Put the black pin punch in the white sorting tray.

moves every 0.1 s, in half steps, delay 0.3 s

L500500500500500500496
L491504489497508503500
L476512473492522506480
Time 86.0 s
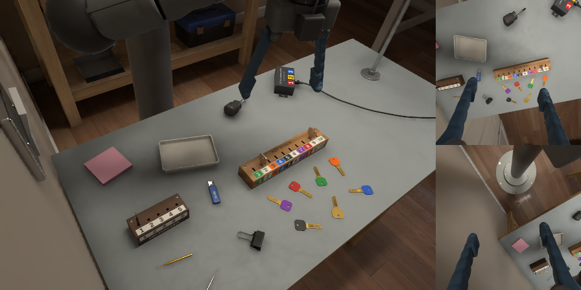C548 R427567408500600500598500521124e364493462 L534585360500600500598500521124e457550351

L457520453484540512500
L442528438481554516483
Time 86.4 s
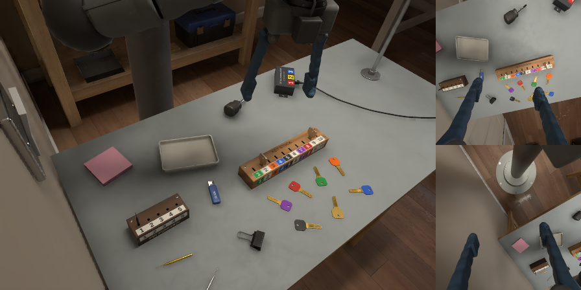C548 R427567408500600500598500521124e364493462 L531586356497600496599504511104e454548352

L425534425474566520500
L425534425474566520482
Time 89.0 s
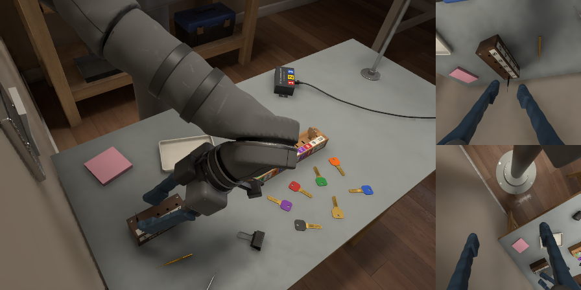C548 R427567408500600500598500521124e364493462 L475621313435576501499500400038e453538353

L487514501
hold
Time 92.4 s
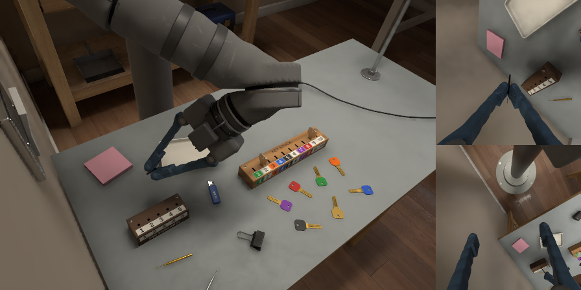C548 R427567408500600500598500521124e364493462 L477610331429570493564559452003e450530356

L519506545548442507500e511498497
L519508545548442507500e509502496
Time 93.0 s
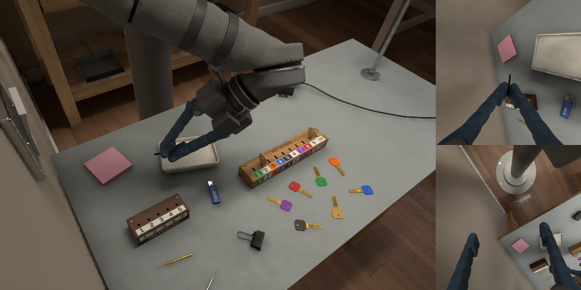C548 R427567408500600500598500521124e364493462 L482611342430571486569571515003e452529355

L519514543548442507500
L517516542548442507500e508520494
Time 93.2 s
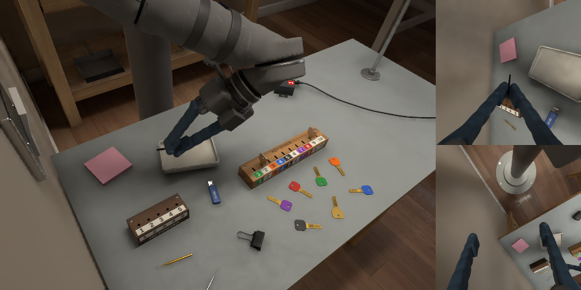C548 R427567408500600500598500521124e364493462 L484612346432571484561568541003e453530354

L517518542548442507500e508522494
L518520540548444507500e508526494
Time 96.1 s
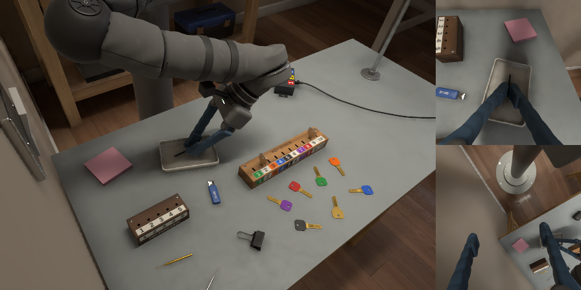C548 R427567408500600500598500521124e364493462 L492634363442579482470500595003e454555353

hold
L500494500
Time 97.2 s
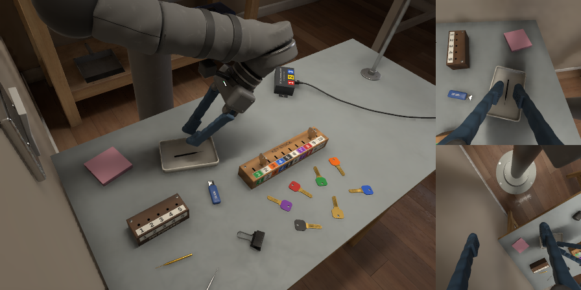C548 R427567408500600500598500521124e364493462 L492620363442580482470500595031e453543353

hold
hold
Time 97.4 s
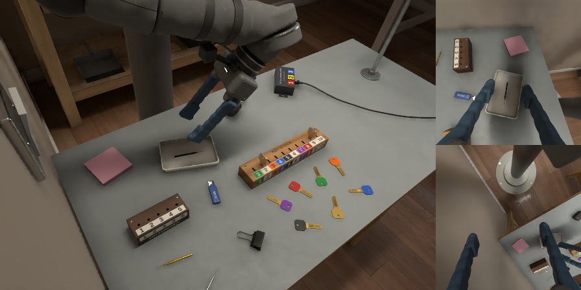C548 R427567408500600500598500521124e364493462 L492612363442580482470500595057e453534354

hold
hold
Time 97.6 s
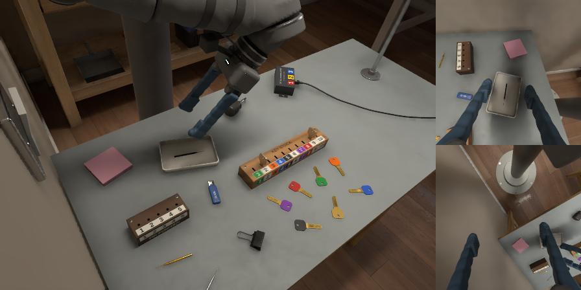C548 R427567408500600500598500521124e364493462 L492609363442580482470500595087e453532354

hold
hold
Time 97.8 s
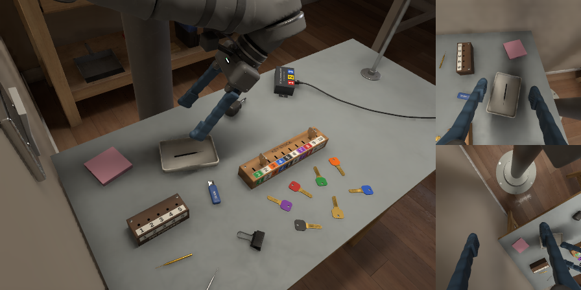C548 R427567408500600500598500521124e364493462 L492609363442579482470500595087e453532354

hold
hold
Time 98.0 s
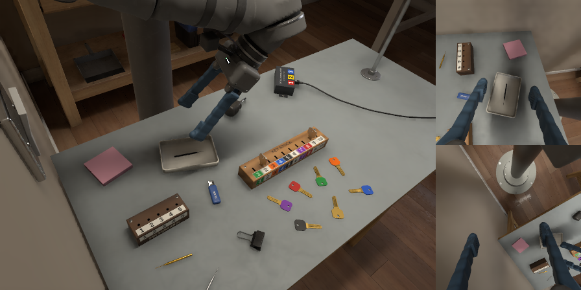C548 R427567408500600500598500521124e364493462 L492609363442579482470500595087e453532354

hold
hold
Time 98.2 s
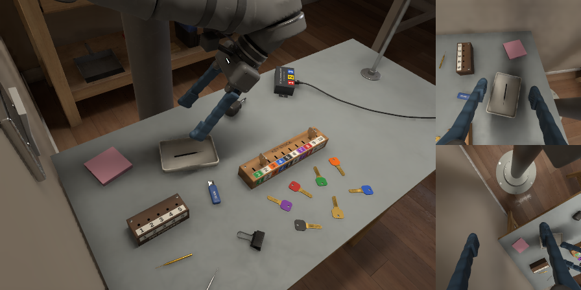C548 R427567408500600500598500521124e364493462 L492609363442579482470500595087e453532354

hold
hold
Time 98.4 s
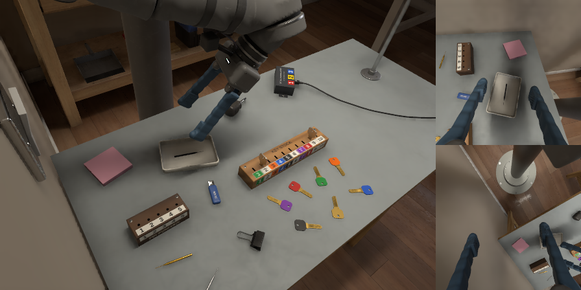C548 R427567408500600500598500521124e364493462 L492609363442579482470500595087e453532354

done
